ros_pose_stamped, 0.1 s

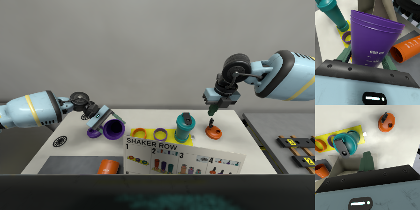R 407 -240 259, 0 0 -100, 1 -100 0, 0. L 380 197 166, -30 -73 -61, -74 58 -33, 76. Base. Camera 100 0 616, 71 0 -71, 0 -100 0
right_pose: {position: {x: 0.4071, y: -0.2401, z: 0.2590}, orientation: {x: -1.000, y: -0.003, z: 0.000, w: 0.002}}
right_gripper: {position: 0.0000}
left_pose: {position: {x: 0.3796, y: 0.1969, z: 0.1657}, orientation: {x: 0.327, y: -0.836, z: 0.319, w: 0.304}}
left_gripper: {position: 0.0759}
base: {forward: 0.0000, left: 0.0000, turn_left: 0.000}

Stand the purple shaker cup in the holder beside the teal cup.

right_pose: {position: {x: 0.4070, y: -0.2401, z: 0.2589}, orientation: {x: -1.000, y: -0.003, z: 0.000, w: 0.003}}
right_gripper: {position: 0.0001}
left_pose: {position: {x: 0.3960, y: 0.1299, z: 0.1599}, orientation: {x: 0.362, y: -0.775, z: 0.351, w: 0.381}}
left_gripper: {position: 0.0554}
base: {forward: -0.0001, left: 0.0000, turn_left: 0.000}
